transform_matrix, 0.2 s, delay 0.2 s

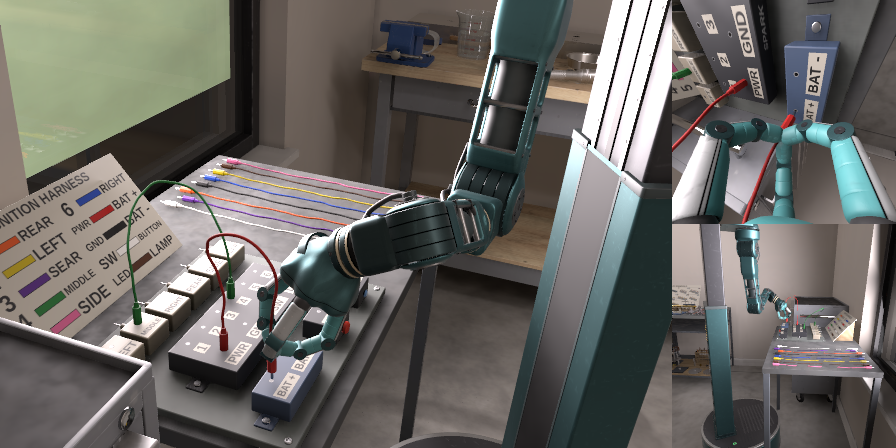R 421 240 887, 48 6 -87, -52 83 -23, 0, tips 0 -10 137, 4 3 136, -9 5 137. Base. Camera 434 888 1397, -11 -88 -46, -99 9 6
matrix: -0.708 -0.515 0.483 0.421 -0.559 0.827 0.062 0.240 -0.431 -0.226 -0.874 0.887; gripper: 0.000; thumb: 0.000 -0.010 0.137; index: 0.004 0.003 0.136; middle: -0.009 0.005 0.137
base: 0.000 0.000 0.000

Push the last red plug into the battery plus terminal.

matrix: -0.709 -0.516 0.482 0.422 -0.560 0.826 0.061 0.241 -0.429 -0.227 -0.874 0.878; thumb: 0.000 -0.001 0.130; index: -0.006 -0.003 0.128; middle: 0.003 -0.002 0.127
